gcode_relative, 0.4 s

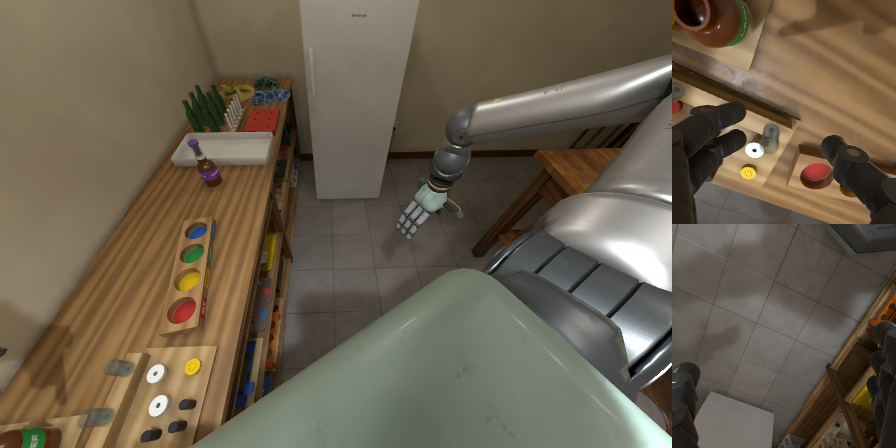R 360 -502 1098, 0 -1 -100, 0 100 -1, 126, tips 0 -75 145, 23 74 147, 0 74 147, -23 74 147. L 510 514 1129, 0 -1 -100, 99 -14 0, 57, tips 0 38 145, 23 -37 147, 0 -37 147, -23 -103 129. Base. Camera 118 -39 1659, 52 -32 -79, -52 -85 0

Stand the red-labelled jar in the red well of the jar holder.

T2 G91 G1 X-14.7 Y87.0 Z-29.8 A-0.1 B0.1 C13.4 S57.6
